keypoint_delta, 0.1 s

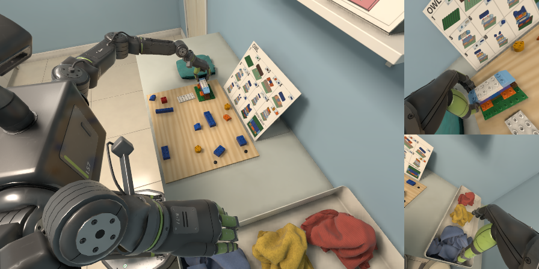R -21 406 86, 0 100 0, 99 0 16, 96, tips 15 -12 123, 21 106 124, 4 106 125, -13 107 122, -28 104 102. L -20 743 949, -1 100 1, -97 -1 -26, 29, tips 15 -23 124, 24 -66 125, 7 -67 125, -10 -43 56, -22 -42 51. Base. Camera 820, -2 80 60, 100 3 0

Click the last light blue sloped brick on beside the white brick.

R500500500 L500501500489500497510501503t500505500i500492500m500492500r500501502l500500500 B500500500
